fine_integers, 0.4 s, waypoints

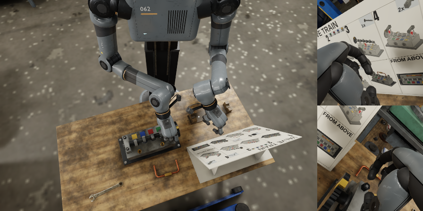R 458 30 947, 1 0 -100, 95 32 1, 12, tips 17 27 107, 26 66 109, 6 44 75, -13 40 67. L 440 221 995, 3 1 -100, -66 -76 -2, 11, tips 17 -27 108, 26 -65 109, 6 -44 75, -13 -40 67. Base. Camera 720 -25 1819, -43 0 -90, 1 100 0
45844,2963,94716,18302,25448,137,1157,1701,2659,10740,2567,6572,10897,560,4361,7454,-1310,4025,6691,43988,22095,99462,-29281,10937,-374,1089,1733,-2699,10750,2562,-6521,10915,560,-4354,7503,-1312,-4045,6667,0,0,0

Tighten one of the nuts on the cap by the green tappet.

46058,3129,94389,15193,27439,148,1165,1707,2650,10742,2576,6565,10901,560,4362,7465,-1327,4024,6702,44004,22123,99444,-29284,10936,-371,1135,1755,-2641,10762,2605,-6523,10912,560,-4333,7438,-1316,-4044,6677,3,0,-5
